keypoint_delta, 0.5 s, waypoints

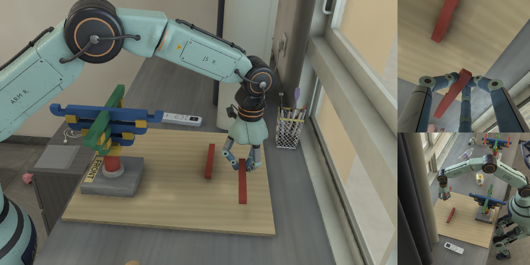R 135 570 732, 1 100 0, 100 -1 -8, 10, tips 0 -19 145, 6 9 141, -5 9 141. Base. Camera 1466, 2 54 84, 100 -3 0

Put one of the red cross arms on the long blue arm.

R372357549482499496505501494t500531480i476480476m525480476 B500500500
